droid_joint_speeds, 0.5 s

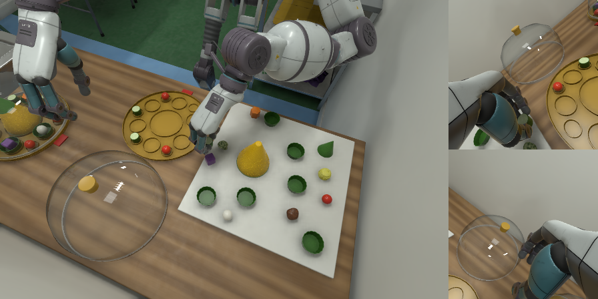R joints 89 28 -55 95 -140 88 -134, 840 -54 237, 0 0 -100, 100 9 0, 48, tips 21 24 153, 34 92 155, 9 92 154. L joints 58 42 -34 110 39 -76 26, 737 214 83, 1 0 -100, -97 24 -1, 17, tips 22 -40 153, 34 -77 154, 9 -77 155. Torso joints 464. Base. Camera 1049 360 624, -47 -15 -87, -35 94 3

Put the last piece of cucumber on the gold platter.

[0.00, 0.00, 0.00, 0.00, 0.00, 0.00, 0.00, 0.59, 0.000, 0.000, 0.000, 0.000, 0.000, 0.000, 0.000, 0.000, 0.000, -0.11, -0.07, -0.12, 0.13, -0.10, 0.05, -0.03, 0.98, 0.000, 0.000, 0.000, 0.000, 0.000, 0.000, 0.000, 0.000, 0.000, 0.000, 0.000, 0.000, 0.000]
